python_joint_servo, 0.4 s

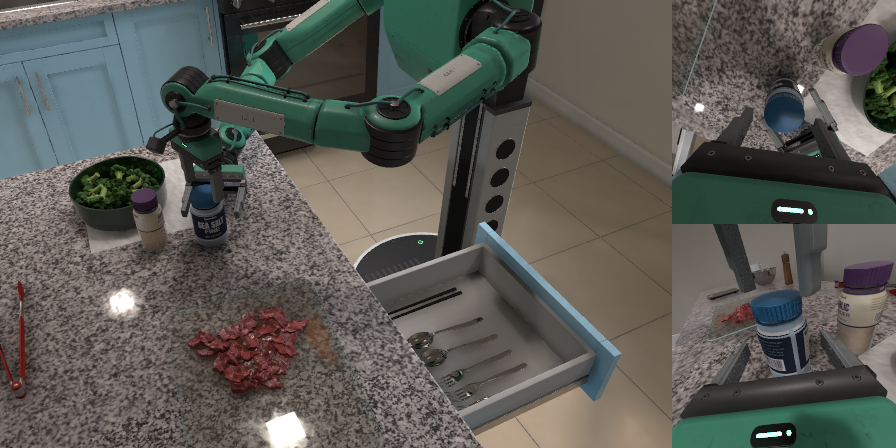R joints 57 13 -76 72 -63 7 -59, 725 157 192, 46 87 -15, 88 -47 0, 100. L joints 85 25 -80 67 83 -96 -119, 734 173 271, -1 0 -100, 34 -94 0, 85. Torso joints 691. Camera 914 1174 994, -33 -69 -64, -90 43 0
right.servo_j([0.999, 0.228, -1.322, 1.253, -1.107, 0.121, -1.035])
right.gripper.move(0.100)
left.servo_j([1.491, 0.436, -1.398, 1.175, 1.448, -1.673, -2.069])
left.gripper.move(0.085)
torso.move(0.691)

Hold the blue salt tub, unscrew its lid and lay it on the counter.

right.servo_j([0.964, 0.111, -1.229, 1.109, -1.110, 0.195, -1.128])
right.gripper.move(0.090)
left.servo_j([1.471, 0.439, -1.421, 1.177, 1.446, -1.636, -2.067])
left.gripper.move(0.081)
